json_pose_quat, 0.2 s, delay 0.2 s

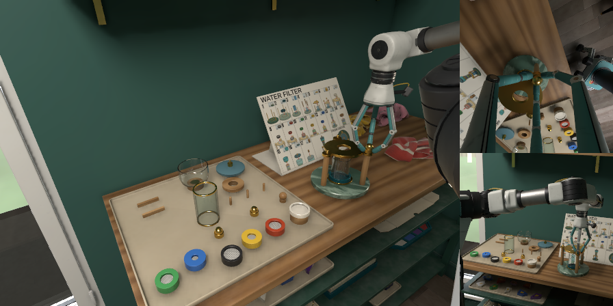R 38 -708 154, 0 0 -100, 14 99 0, 20, tips 0 -15 198, 14 9 199, -15 9 199. Base. Camera 197 157 575, 28 -84 -47, -95 -29 -6
{"arm": {"position": [0.038, -0.708, 0.154], "rotation": [0.002, 0.068, 0.998, 0.002], "gripper": 0.020, "thumb": [0.000, -0.015, 0.198], "index": [0.014, 0.009, 0.199], "middle": [-0.015, 0.009, 0.199]}, "base": [0.000, 0.000, 0.000]}

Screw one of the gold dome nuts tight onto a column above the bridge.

{"arm": {"position": [0.037, -0.706, 0.155], "rotation": [0.002, 0.534, 0.845, 0.003], "gripper": 0.006, "thumb": [0.000, -0.002, 0.193], "index": [-0.008, -0.003, 0.190], "middle": [0.006, -0.005, 0.190]}}
